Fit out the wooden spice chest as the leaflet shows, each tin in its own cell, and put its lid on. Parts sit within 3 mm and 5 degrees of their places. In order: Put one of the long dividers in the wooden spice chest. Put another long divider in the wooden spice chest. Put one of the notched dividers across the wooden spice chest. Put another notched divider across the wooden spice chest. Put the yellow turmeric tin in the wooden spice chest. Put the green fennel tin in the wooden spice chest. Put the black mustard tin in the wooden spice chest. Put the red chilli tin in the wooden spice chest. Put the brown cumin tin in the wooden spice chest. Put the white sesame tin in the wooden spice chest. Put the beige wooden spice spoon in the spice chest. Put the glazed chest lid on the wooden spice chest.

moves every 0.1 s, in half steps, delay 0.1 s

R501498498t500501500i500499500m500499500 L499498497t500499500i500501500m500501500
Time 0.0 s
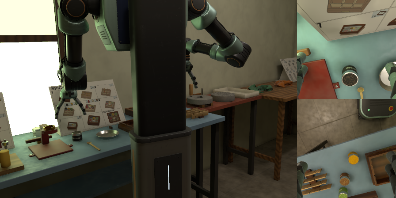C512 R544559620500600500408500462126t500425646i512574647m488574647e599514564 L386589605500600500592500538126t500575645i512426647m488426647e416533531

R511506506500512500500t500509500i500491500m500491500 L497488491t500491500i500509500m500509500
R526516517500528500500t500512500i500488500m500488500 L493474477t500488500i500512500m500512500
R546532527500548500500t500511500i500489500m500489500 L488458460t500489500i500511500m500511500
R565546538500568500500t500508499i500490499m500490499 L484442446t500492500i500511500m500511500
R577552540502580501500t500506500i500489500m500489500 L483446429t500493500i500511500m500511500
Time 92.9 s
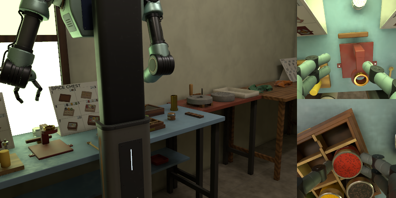C512 R472607620500600500404500472043t500470645i512530647m488530646e509522554 L347560572500600500586500550053t500536646i512466647m488465647e372522499

Rt500510498i500492499m500492499
Rt500503500i500497500m500497500
Rt500499500i500501500m500501500
Rt500498500i500502500m500502500
Rt500497500i500503500m500503500
Rt500497500i500503500m500503500
Rm500503500
Rt500498500i500502500m500502500
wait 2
R502494501
R507472504
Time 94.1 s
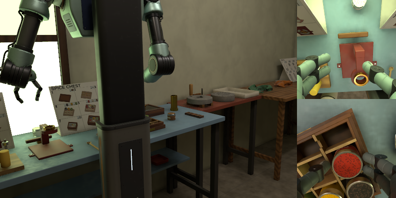C512 R472607620500600500404500472053t500464646i512535647m488535647e509522554 L347560572500600500586500550053t500536646i512466647m488465647e372522499

R518454514500502500500
R550462539500506500500
R580478566500510500500
R594486581500512500500
R597490584500512500500
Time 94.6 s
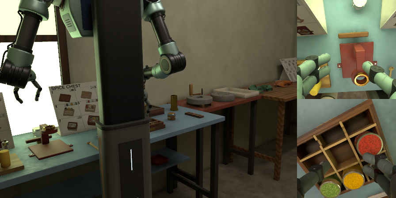C512 R484599630500600500403500477053t500464646i512535647m488535647e523521563 L347560571500600500586500550053t500536646i512466647m488465647e372522499

R595492582500512500500
R594490579500512500500
R592490578500512500500
R594490579500512500500
R594490579500512500500
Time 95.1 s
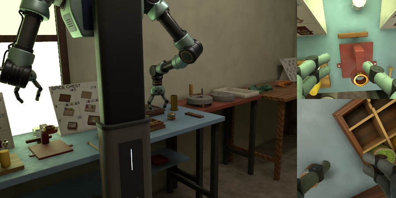C512 R510597653500600500401500488053t500464646i512535647m488535647e548509589 L347560572500600500586500550053t500536646i512466647m488465647e372522499

R587490575502512501500
R573492561503510499500
R552494540501506498500
R527494521
hold
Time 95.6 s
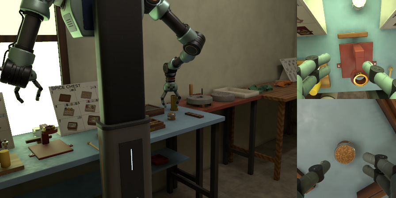C512 R529595669500600500400500497053t500464646i512535647m488535647e554500603 L348560572500600500586500550053t500536646i512466647m488465647e372522499

R501498498
hold
R501502498t500496500i500504500m500504500
R499518497t500494500i500506500m500506500
R499536497
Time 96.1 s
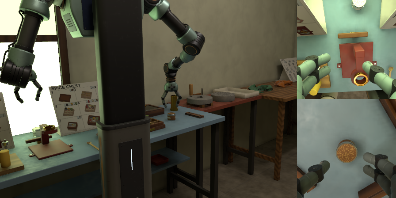C512 R529595670500600500400500497055t500464646i512535647m488535647e554500603 L348560572500600500586500550053t500536646i512466647m488465647e372522499

R499544496
R499542496
R499538497t500499500
R499532497
R501518498
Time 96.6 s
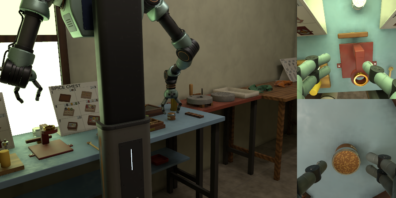C512 R529607669500600500400500497065t500458646i512540647m488540647e546508602 L347560572500600500586500550053t500536646i512466647m488465647e372522499

hold
hold
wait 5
Rt500505500i500495500m500495500
hold
Rt500505500i500495500m500495500
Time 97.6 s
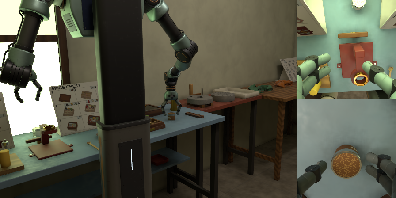C512 R529609669500600500400500497061t500460646i512538647m488538647e544510602 L347560572500600500586500550053t500536646i512466647m488465647e372522499

Rt500505500i500495500m500495500
Rt500505500i500495500m500495500
Rt500505500i500495500m500495500
Rt500505500i500494500m500495500
Rt500505500i500494500m500495500
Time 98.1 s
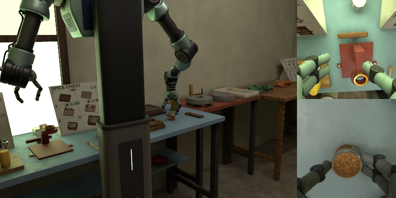C512 R529609669500600500400500497047t500467646i512531647m488531647e544510602 L348560572500600500586500550053t500536646i512466647m488465647e372522499

Rt500501500i500499500m500499500
Rt500506498i500496498m500496499
Rt500512497i500492498m500492498
Rt500515496i500489497m500490497
R499484497m500490498
R499460497i500489498m500489498
R494436492500498500500
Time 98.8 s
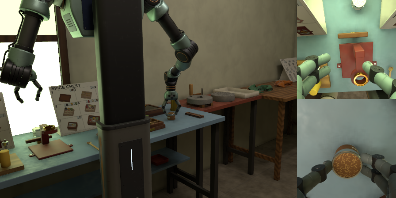C512 R529608669500600500400500497044t500469645i512530646m488530646e545509602 L348560572500600500586500550053t500536646i512466647m488465647e372522499

R482420479500496500500
R460432460500492500500
R437462435499486502500
R418484421499482502500
R413492417500480500500
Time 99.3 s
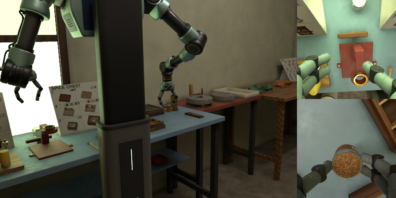C512 R521592662500600501400500490043t500469645i512530647m488530647e556499599 L348560572500600500586500550053t500536646i512466647m488465647e372522499

R416494422500480500500
R420494423499482502500
R431502433497484501500
R452514455498490499500
R474516477500494500500
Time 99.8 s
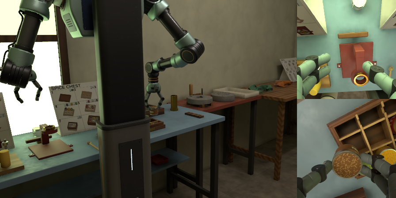C512 R500592641500600500404500473043t500469645i512530647m488530647e547510581 L347560572500600500586500550053t500536646i512466647m488465647e372522499

R490510491
hold
hold
hold
hold
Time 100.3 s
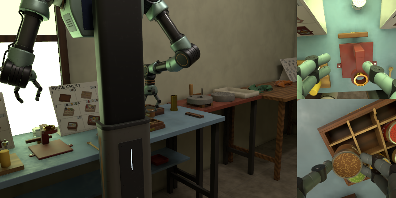C512 R496594638500600500404500471043t500469645i512530647m488530647e542514577 L347560572500600500586500550053t500536646i512466647m488465647e372522499

R501520498
R501540498
R499548496
R499544497
R500532500
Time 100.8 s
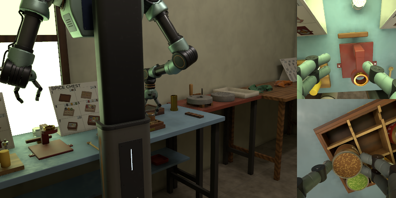C512 R496601638500600500404500471043t500469645i512530647m488530647e538517576 L347560572500600500586500550053t500536646i512466647m488465647e372522499

R501518498
R501508498
hold
hold
hold
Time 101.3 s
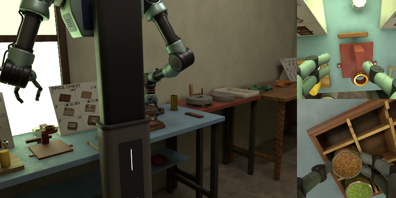C512 R496607638500600500404500471043t500469645i512530647m488530647e535518575 L347560572500600500586500550053t500536646i512466647m488465647e372522499

R502498501
R503496503
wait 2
R501498498
hold
Rt500510497i500492498m500492498 L500500500500498500500t500504500i500496500m500496500
R501500498t500503500i500497500m500497500 L496510511500490500500t500507500i500493500m500494500
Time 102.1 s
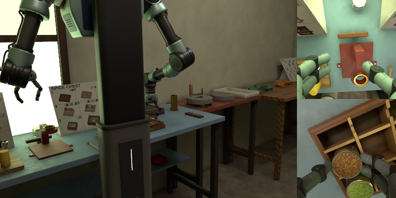C512 R496606639500600500404500471043t500469645i512530647m488530647e535518576 L347560572500600500586500550053t500536646i512466647m488465647e372522499

Rt500499500i500501500m500501500 L493520523500480500500i500494500m500494500
R500498500t500498500i500502500m500502500 L490534539500466500500
R500490500t500497500i500504500m500503500 L486544550500456500500
R498470499t500497500i500504500m500504500 L481550557500450500500
R493446502500498500500m500503500 L480554563502446501500
